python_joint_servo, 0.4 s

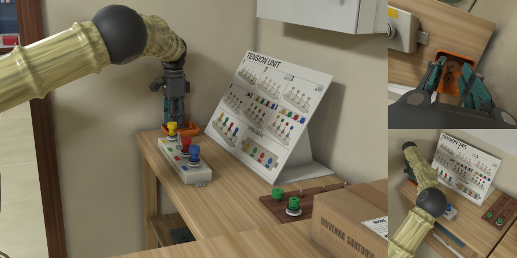R joints 113 -21 75 72 -61 -76 64, 572 464 5, 0 1 -100, -38 93 0, 39. Torso joints 491. Camera 700 -866 443, -5 94 -33, 100 5 0
arm.servo_j([1.977, -0.364, 1.305, 1.258, -1.072, -1.318, 1.117])
arm.gripper.move(0.039)
torso.move(0.491)

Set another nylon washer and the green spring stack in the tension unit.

arm.servo_j([1.999, -0.277, 1.323, 1.313, -1.069, -1.343, 1.092])
